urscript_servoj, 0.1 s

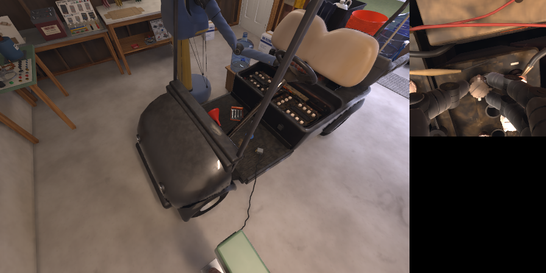R joints 28 30 44 48 8 -87 44, 634 -951 543, 0 0 -100, -23 -97 0, 24, tips 0 -24 177, 15 22 178, -15 23 179. Torso joints 671. Base. Camera -934 -1977 1822, 29 51 -81, 87 -50 0
servoj([0.4895, 0.5224, 0.7594, 0.8337, 0.1370, -1.5220, 0.7732])
rq_move(215)
set_thumb([0.000, -0.024, 0.177])
set_index([0.015, 0.022, 0.178])
set_middle([-0.015, 0.023, 0.179])
set_torso([0.671])
set_base([0.000, 0.000, 0.0000])

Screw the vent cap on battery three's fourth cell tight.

servoj([0.4916, 0.5237, 0.7575, 0.8353, 0.1526, -1.5272, 0.7890])
rq_move(220)
set_thumb([0.000, -0.022, 0.176])
set_index([0.015, 0.018, 0.178])
set_middle([-0.015, 0.020, 0.178])
set_base([0.000, 0.000, 0.0001])
